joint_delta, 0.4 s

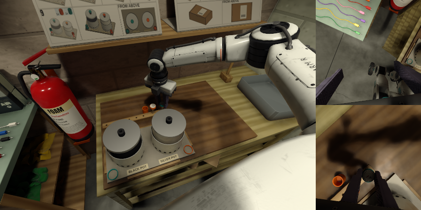R joints 94 37 -111 85 85 -74 109, 543 -257 847, 9 -15 -98, -86 -51 0, 30. L joints 145 69 -111 106 -62 113 -115, 350 360 1158, 0 0 -100, 42 -91 0, 128. Torso joints 361. Base. Head -26 47. Camera 142 -35 1329, 61 -30 -73, -44 -90 0

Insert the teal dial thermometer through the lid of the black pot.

R570504515543544440517495 L500499500499501501500500 T499 B500500500
